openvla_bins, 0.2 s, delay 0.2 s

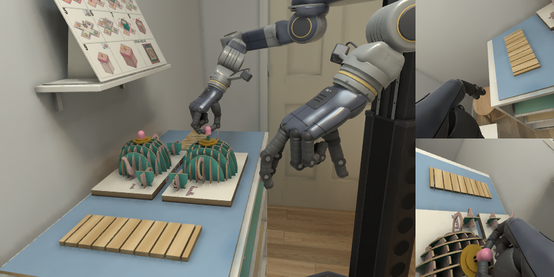R -2 -14 936, 5 95 31, -82 22 -54, 7, tips 18 31 106, 18 61 108, 6 45 63, -10 43 56, -22 42 51. L 150 55 478, 6 94 33, 99 -9 7, 96, tips 15 12 123, 24 -105 125, 6 -106 126, -10 -40 66, -21 -39 60. Base. Camera 436, -6 -95 -32

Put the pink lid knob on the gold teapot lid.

128 133 130 128 128 128 0 128 128 128 128 128 128 128 128 128 128 128 128 128 128 128 128 128 128 128 128 128 255 128 128 128 128 128 128 128 128 128 128 128 128 128 128 128 128 128 128
